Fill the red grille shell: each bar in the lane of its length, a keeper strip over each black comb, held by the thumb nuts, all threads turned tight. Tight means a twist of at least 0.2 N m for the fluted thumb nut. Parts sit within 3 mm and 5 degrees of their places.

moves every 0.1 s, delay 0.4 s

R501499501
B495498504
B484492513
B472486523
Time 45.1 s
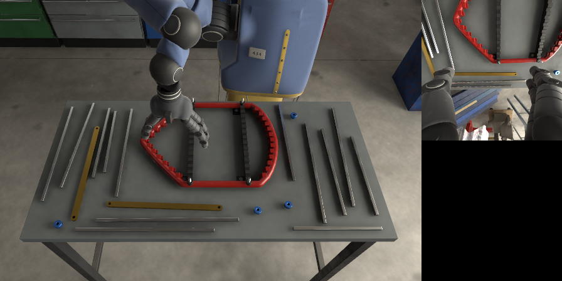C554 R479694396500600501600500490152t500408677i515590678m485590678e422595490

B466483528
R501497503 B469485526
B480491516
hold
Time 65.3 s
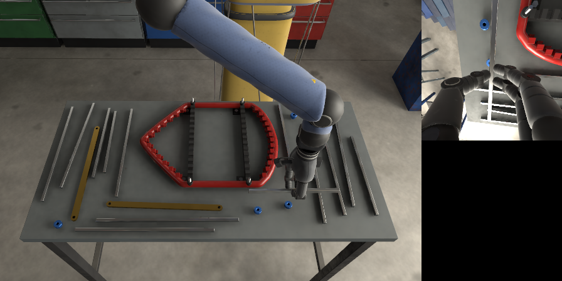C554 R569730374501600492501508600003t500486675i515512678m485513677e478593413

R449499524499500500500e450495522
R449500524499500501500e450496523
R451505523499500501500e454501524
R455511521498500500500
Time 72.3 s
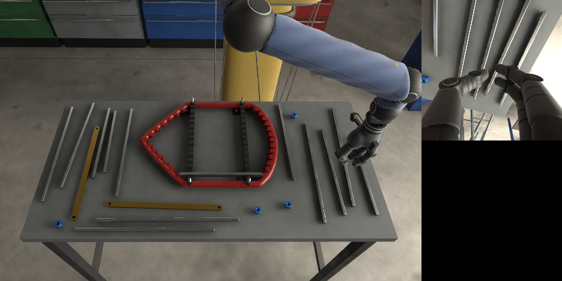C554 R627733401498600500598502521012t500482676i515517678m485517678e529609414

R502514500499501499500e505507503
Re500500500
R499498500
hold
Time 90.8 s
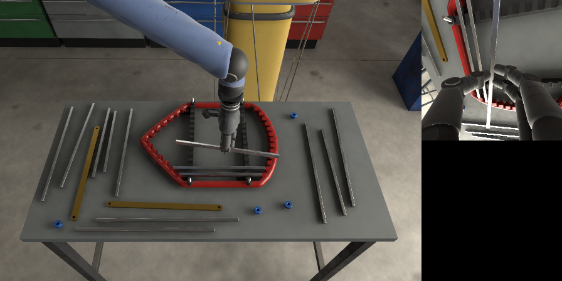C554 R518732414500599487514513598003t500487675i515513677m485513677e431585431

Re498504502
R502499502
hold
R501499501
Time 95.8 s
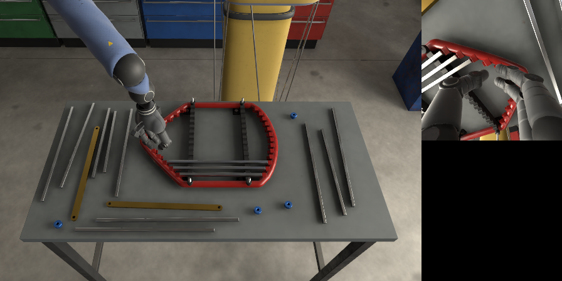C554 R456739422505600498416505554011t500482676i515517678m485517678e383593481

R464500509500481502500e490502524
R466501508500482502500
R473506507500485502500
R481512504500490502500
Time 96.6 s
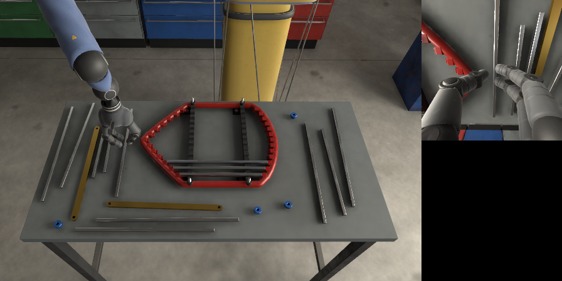C554 R426741428501600500400501503011t500482676i515517678m485517678e374593500

hold
hold
R502506500t500498500i500502500m500502500
R502514499
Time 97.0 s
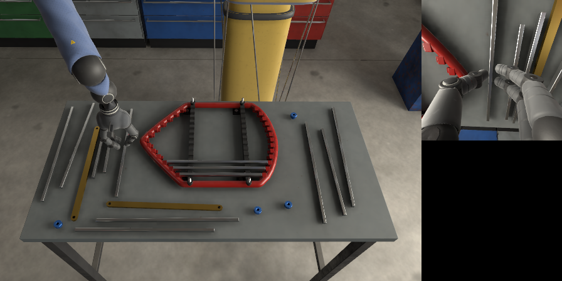C554 R424744428500600500400500500011t500482676i515517678m485517678e374594500

R502516499
R501512500500501500500
R501507501
R501503502
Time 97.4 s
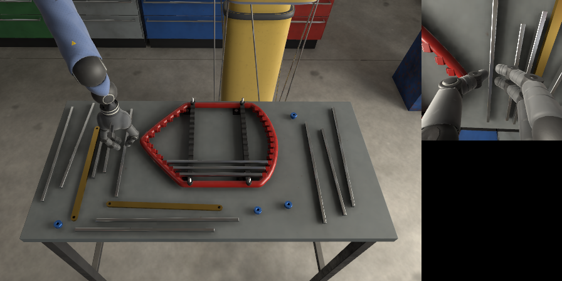C554 R425746428500600500400500500013t500481676i515517678m485518678e374594499

R501500502
R501499501
hold
hold
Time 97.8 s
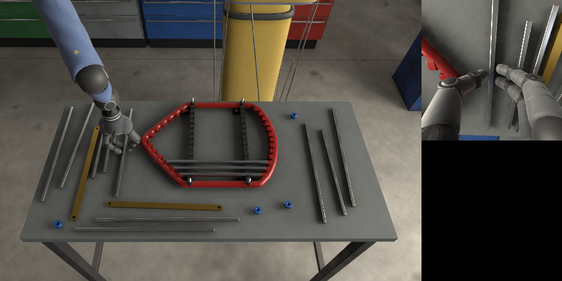C554 R425752427500600501400500501015t500481676i515518678m485519678e376597497

Rt500503500i500497500m500496500
Rt500504500i500496500m500495500
Rt500504500i500496500m500495500
Rt500504500i500496500m500495500
Rt500499500i500496500m500499500
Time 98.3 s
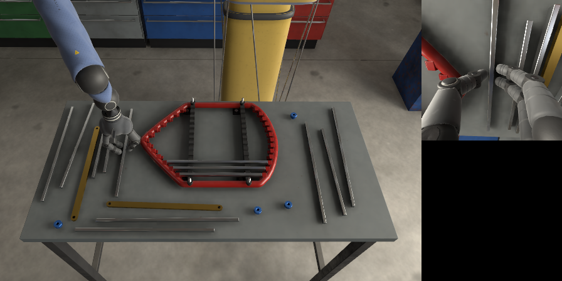C554 R425752427500600500400500501015t500481676i515518678m485518678e376597496

Ri500499500
Rt500511495i500493497m500491496
Rt500523490i500486494m500483493
Rt500529485i500479490m500477489
hold
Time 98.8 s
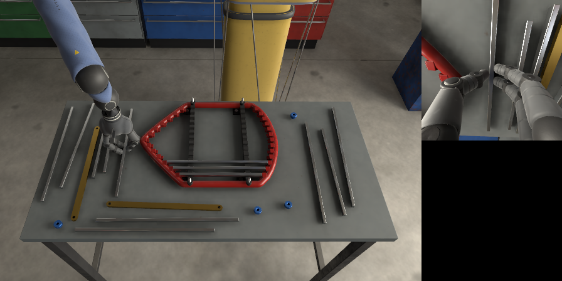C554 R425752427500600500400500501008t500483677i515514678m485514679e376597496

hold
hold
Ri500479490
R501497501
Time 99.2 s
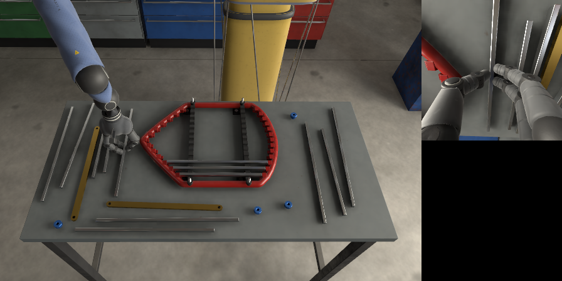C554 R425752427500600500400500501003t500487676i515513678m485513678e376597496

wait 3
R501487501
R501475501
R503462501e495485510
R506455501500502500500
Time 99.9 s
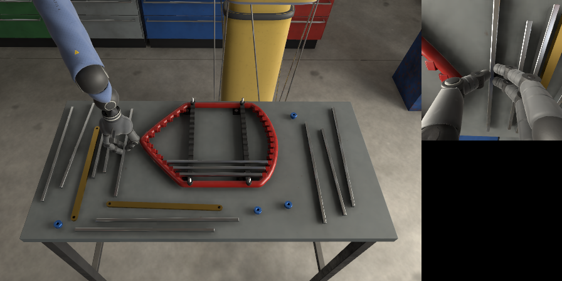C554 R425752427500600500400500501003t500487676i515513677m485513678e376597497

R518459499501509500500
R530470497501515499500
R537483495501518498500
R538492495500519498500
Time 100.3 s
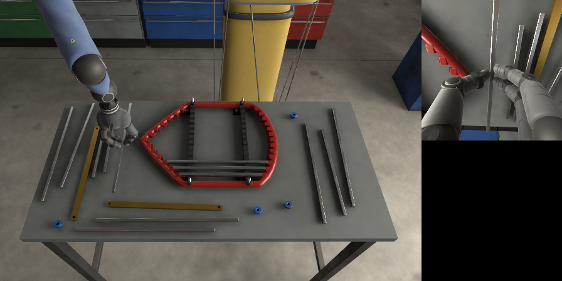C554 R425741427501600500400501501003t500487676i515513677m485513678e374593500

R538497496500520498500
R537498497500519498500e508503481
R537498498499519498500e510503480
R538498497499519498500e510504480
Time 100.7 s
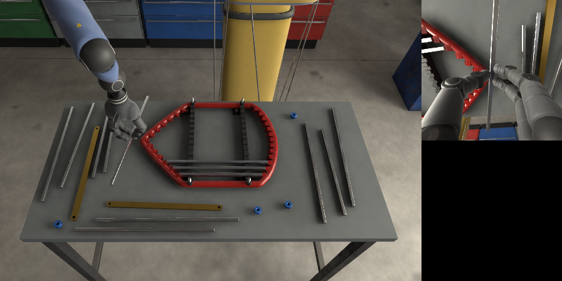C554 R437730426502600500403502523003t500487676i515513677m485513678e374590499

R538498497499519498500e511507480
R538498496499519498500e511507480
R537498497499519498500e511507481
R537498497498519498500e513506480
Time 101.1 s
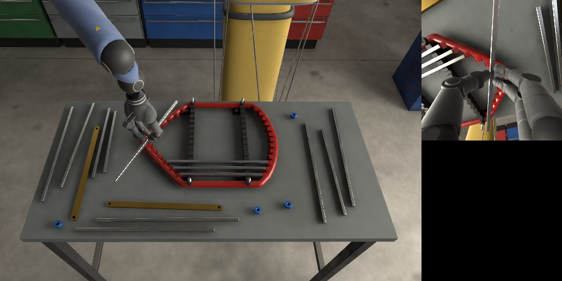C554 R452730424504600498413504549003t500487676i515513677m485513678e378592490

R538498497498519499500
R538498497499519499500
R538499498499519498500
R538498497498519498500
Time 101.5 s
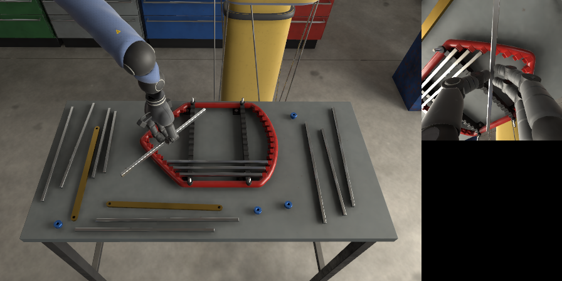C554 R468730422506600496430507571003t500487676i515513677m485513678e383594481

R538498497498519499500e520507474
R538498497498519499500e523506472
R538499496498519499500e524506472
R537501497498519499500e526509473
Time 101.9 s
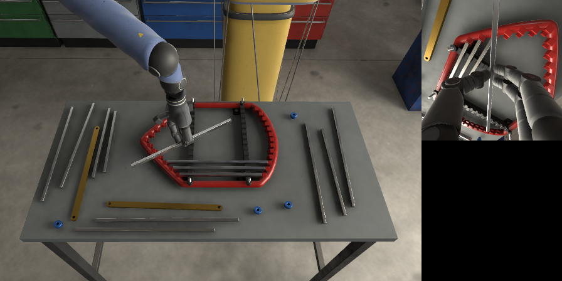C554 R483730420506600492453509588003t500487675i515513677m485513678e390597470

R536506498498518500500e528515473
R532513498499516500500e527518476
R522519499499511500500e520517484
R511520500499506500500t500525486i500478489
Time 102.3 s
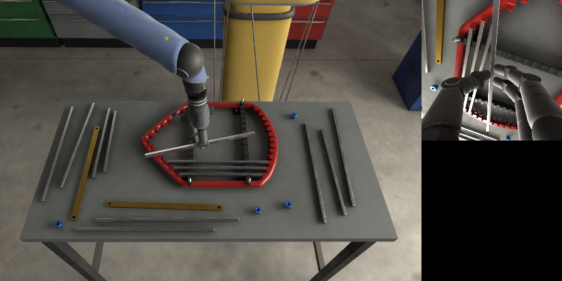C554 R499731418504599488480512597003t500487675i515513677m485513678e400600458

R504513501
hold
hold
hold
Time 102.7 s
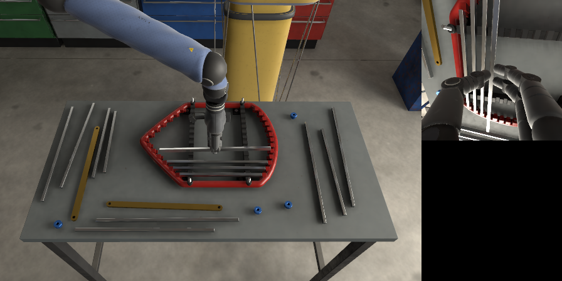C554 R510737417501599486499514599003t500487675i515513677m485513678e412606447

hold
hold
R501499500
hold
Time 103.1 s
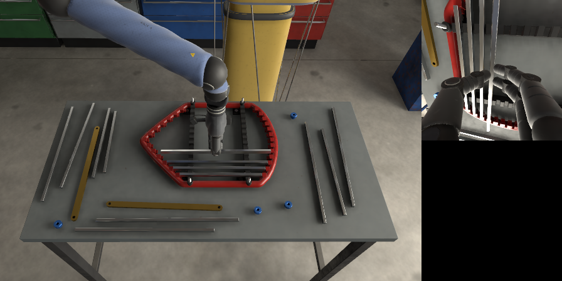C554 R510740417501599486500514599003t500487675i515513677m485513678e413608447

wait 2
R500504501
R500509501501500499500
R500510501
R500507501500500500500
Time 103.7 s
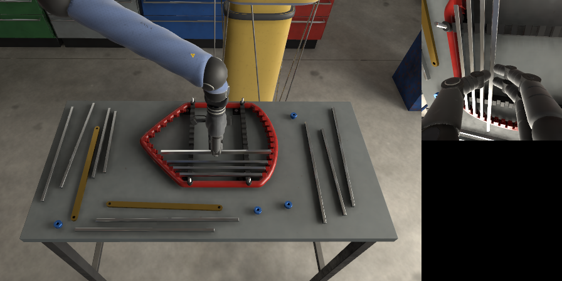C554 R510740417501599486500514599003t500487675i515513677m485513678e413608447

R501505501
R500502501
hold
R499498501
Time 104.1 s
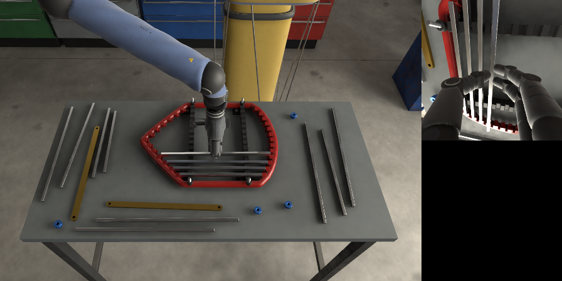C554 R510744417502599487500513599003t500487675i515513677m485513678e413610447

hold
hold
hold
R500499501t500513494i500488495m500488495
